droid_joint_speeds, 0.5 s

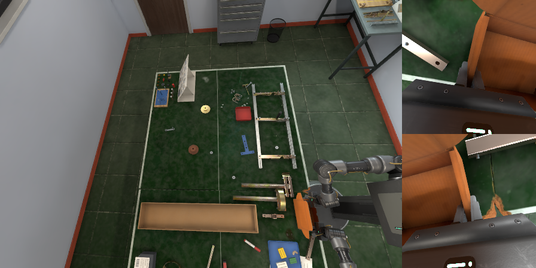R joints 85 3 -123 110 -63 -27 16, 423 -74 33, 21 0 -98, -2 -100 0, 9. L joints 82 16 -119 114 -65 -31 5, 427 136 33, 20 0 -98, -3 -100 0, 9. Torso joints 757. Base. Camera 1119 -72 1584, 9 -37 -93, -99 0 -10

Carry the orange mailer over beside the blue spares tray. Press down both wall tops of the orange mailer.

[-0.04, 0.01, -0.02, -0.04, 0.04, -0.03, -0.06, 0.65, -0.05, -0.01, -0.01, -0.05, 0.00, -0.03, -0.03, 0.69, 0.001, 0.000, 0.000, 0.000]
